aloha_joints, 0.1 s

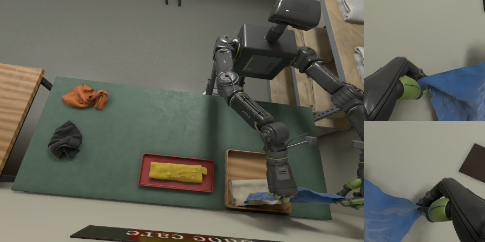R joints 108 5 -68 32 66 -50 32, 765 -49 402, 46 33 -83, 88 -1 48, 0, tips 16 42 124, 24 49 125, 6 45 124, -10 43 56, -22 42 51. L joints 108 21 -75 42 80 -46 24, 763 153 400, 47 -36 -81, -86 0 -51, 0, tips 16 -41 125, 25 -51 126, 6 -45 124, -10 -43 56, -22 -42 51. Torso joints 379. Base. Camera 760 -439 1005, -34 4 -94, -9 99 8
[1.878, 0.368, -1.304, 0.728, 1.393, -0.810, 0.420, 0.00, 0.016, -0.041, 0.125, 0.025, -0.051, 0.126, 0.006, -0.045, 0.124, -0.010, -0.043, 0.056, -0.022, -0.042, 0.051, 1.879, 0.095, -1.190, 0.562, 1.144, -0.872, 0.550, 0.00, 0.016, 0.042, 0.124, 0.024, 0.049, 0.125, 0.006, 0.045, 0.124, -0.010, 0.043, 0.056, -0.022, 0.042, 0.051, 0.379, 0.000, 0.000, 0.000]

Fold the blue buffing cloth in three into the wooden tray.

[1.878, 0.369, -1.304, 0.731, 1.392, -0.810, 0.422, 0.00, 0.021, -0.084, 0.101, 0.018, -0.031, 0.116, 0.004, -0.028, 0.112, -0.010, -0.044, 0.056, -0.021, -0.041, 0.051, 1.879, 0.097, -1.191, 0.567, 1.142, -0.873, 0.554, 0.00, 0.021, 0.081, 0.101, 0.017, 0.029, 0.115, 0.004, 0.029, 0.113, -0.010, 0.043, 0.056, -0.021, 0.042, 0.051, 0.379, 0.000, 0.000, 0.000]
